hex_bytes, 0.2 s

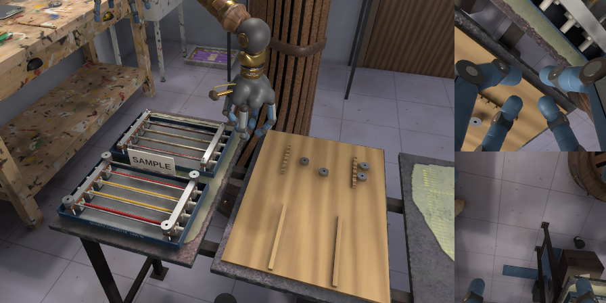R -420 493 1440, 0 100 0, 63 0 -77, 195, tips 0 -110 179, 109 0 179, 0 109 179, -109 0 179. L 60 626 829, 0 100 0, -94 0 34, 36, tips 0 29 178, 27 0 178, 0 -27 178, -27 0 178. Camera 730, 0 65 76, 100 1 0

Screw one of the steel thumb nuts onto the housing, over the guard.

8008018008008008000008008008008008008008008008008008008007EC52081D7F88065B0CB7800800800800800800800800800800800800
